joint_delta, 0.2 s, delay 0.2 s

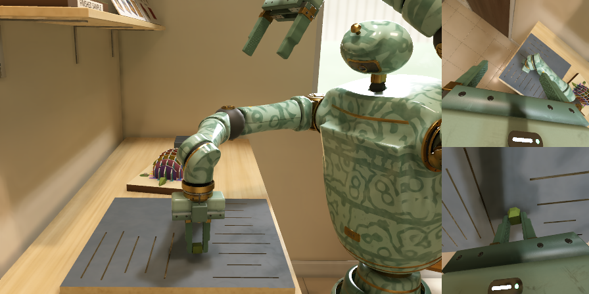R joints 103 3 -92 60 -125 106 131, 608 -4 46, 1 0 -100, -95 30 -1, 24. L joints 154 22 -86 80 150 -129 106, 522 107 473, 53 0 -85, 0 -100 0, 110. Torso joints 200. Base. Camera 916 751 490, -42 -87 -26, -90 43 2

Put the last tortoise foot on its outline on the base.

R527659486655521502386477 L500500500500500500500500 B500500500
